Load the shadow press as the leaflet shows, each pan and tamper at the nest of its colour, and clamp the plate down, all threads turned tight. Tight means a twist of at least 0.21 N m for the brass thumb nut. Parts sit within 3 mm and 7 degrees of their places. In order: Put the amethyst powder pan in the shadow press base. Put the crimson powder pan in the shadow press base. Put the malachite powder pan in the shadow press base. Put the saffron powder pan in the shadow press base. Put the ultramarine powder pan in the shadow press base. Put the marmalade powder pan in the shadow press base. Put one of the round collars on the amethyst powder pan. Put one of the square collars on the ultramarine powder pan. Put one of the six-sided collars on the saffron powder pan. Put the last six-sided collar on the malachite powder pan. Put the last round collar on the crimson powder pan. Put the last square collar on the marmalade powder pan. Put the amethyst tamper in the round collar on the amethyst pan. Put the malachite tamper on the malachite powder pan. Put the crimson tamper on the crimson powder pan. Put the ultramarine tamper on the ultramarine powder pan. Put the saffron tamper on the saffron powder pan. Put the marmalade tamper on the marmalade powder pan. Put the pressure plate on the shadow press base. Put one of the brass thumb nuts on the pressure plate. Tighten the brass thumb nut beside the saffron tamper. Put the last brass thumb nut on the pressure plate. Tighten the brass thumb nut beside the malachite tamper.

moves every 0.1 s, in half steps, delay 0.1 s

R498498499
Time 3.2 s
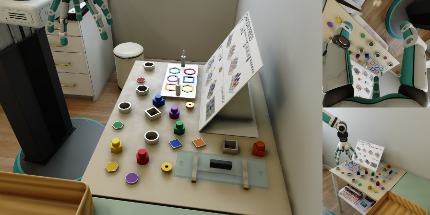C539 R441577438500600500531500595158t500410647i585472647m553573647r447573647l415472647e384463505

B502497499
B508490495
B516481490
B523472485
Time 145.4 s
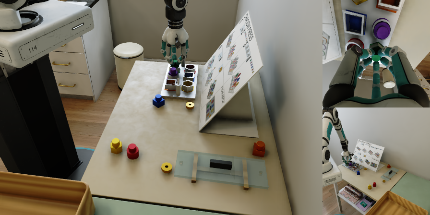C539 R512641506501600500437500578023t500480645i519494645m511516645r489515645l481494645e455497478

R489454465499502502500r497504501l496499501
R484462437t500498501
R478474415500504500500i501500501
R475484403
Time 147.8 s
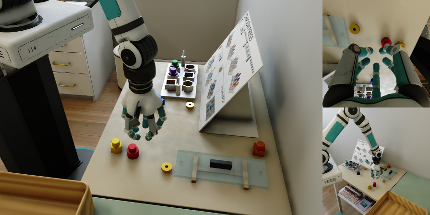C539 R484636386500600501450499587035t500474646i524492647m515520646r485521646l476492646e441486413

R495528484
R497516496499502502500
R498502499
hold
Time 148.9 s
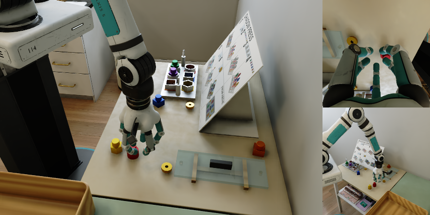C539 R483641383499600500451499587035t500474646i524492647m515520646r485521646l476492646e443489411

R498498499
hold
R497496501
R495486502501508498500
R491478504499518497500
R486480509498524499500
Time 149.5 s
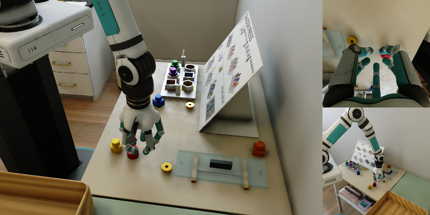C539 R483639383500600500455500589035t500474646i524492647m515520646r485521646l476492646e441487412

R482486513500530500500
R479492514500532500500
R476498514500532500500
R476504514500532500500
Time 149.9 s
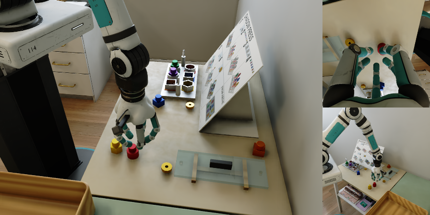C539 R479637386500600500476500597035t500474646i524492647m515520646r485521646l476492646e439484414

R480510512501532498500
R485516508501526498500
R491518504500518500500
R495512502500510500500
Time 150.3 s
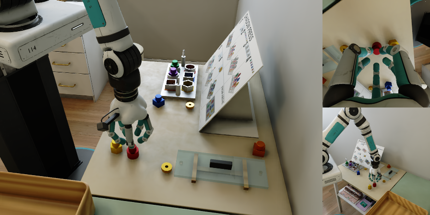C539 R476639388501600500496500600035t500474646i524492647m515520646r485521646l476492646e439485413

R497504501
hold
hold
R500510500
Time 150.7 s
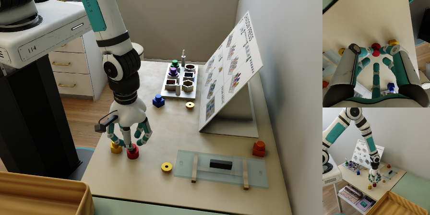C539 R475641388501600500501500600035t500474646i524492647m515520646r485521646l476492646e440486413

R500520500
R500522500501500503500
R497520501
R497518501
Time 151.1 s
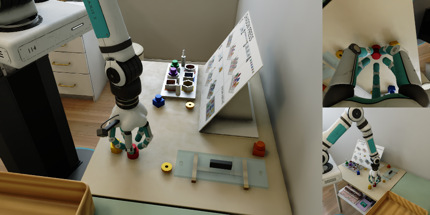C539 R476645388499600500501500600035t500474646i524492647m515520646r485521646l476492646e443488411

R498514499
R498506499
hold
hold
